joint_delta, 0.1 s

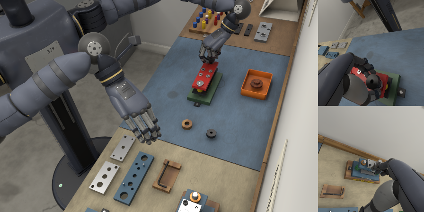R joints 103 10 -76 85 -115 97 -110, 574 37 312, 0 0 -100, 100 0 0, 96, tips 15 -12 123, 21 106 124, 4 106 125, -13 107 122, -28 104 102. L joints 97 80 -103 69 125 -105 -122, 393 535 114, 0 -1 -100, 40 92 -1, 31, tips 16 -23 124, 24 -69 125, 6 -69 125, -10 -43 56, -22 -42 51. Torso joints 712. Camera 1002 -218 915, -54 40 -74, 68 73 -10

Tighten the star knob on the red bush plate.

R500500500500500500499500 L498495500499495494494504t499502500i500497500m500496500r500500500l500500500
